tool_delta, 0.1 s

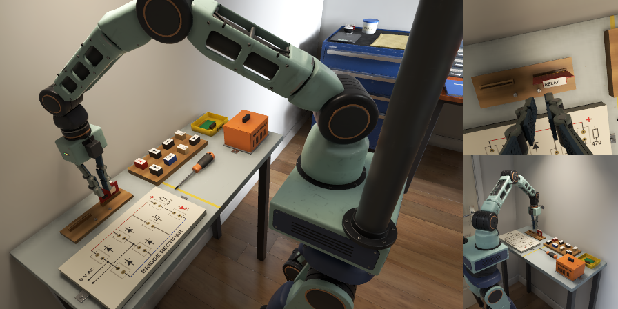R -390 556 630, 1 100 3, 47 -4 88, 17. Base. Camera 655, -2 59 81, 100 4 0

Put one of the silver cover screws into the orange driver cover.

R502496527504501507500 B500500500
